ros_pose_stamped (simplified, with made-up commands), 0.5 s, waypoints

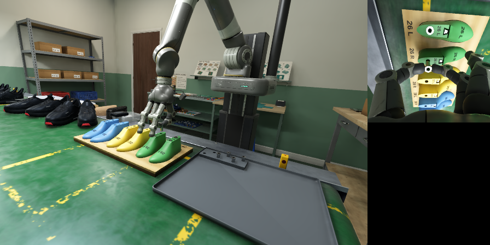R 494 -126 108, 5 0 -100, 99 9 5, 12, tips 0 -20 158, 30 94 176, 0 15 160, -30 94 176. Base. Camera 1006 359 317, -78 -57 -26, -60 80 7
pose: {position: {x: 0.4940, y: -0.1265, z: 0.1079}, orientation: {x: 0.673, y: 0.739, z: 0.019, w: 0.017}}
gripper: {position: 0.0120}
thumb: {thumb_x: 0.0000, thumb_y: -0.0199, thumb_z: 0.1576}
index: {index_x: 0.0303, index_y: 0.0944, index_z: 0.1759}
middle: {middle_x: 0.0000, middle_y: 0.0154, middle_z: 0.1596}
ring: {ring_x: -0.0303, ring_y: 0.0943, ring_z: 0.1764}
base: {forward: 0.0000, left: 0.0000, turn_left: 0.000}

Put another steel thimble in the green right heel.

pose: {position: {x: 0.4956, y: -0.1289, z: 0.1076}, orientation: {x: 0.674, y: 0.739, z: 0.018, w: 0.020}}
gripper: {position: 0.0000}
thumb: {thumb_x: 0.0000, thumb_y: -0.0138, thumb_z: 0.1546}
index: {index_x: 0.0303, index_y: 0.0945, index_z: 0.1758}
middle: {middle_x: 0.0000, middle_y: 0.0064, middle_z: 0.1556}
ring: {ring_x: -0.0303, ring_y: 0.0940, ring_z: 0.1766}
base: {forward: 0.0001, left: 0.0000, turn_left: 0.000}
